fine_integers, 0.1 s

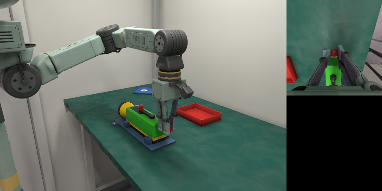R 463 -421 86, 0 0 -100, -95 30 0, 18. Base. Camera -29 -739 376, 73 61 -31, 64 -77 -2
46350,-42087,8573,-18502,25336,17,1767,0,0,0

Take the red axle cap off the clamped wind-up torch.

45942,-43219,4173,-18536,25370,-109,986,-12,1,0
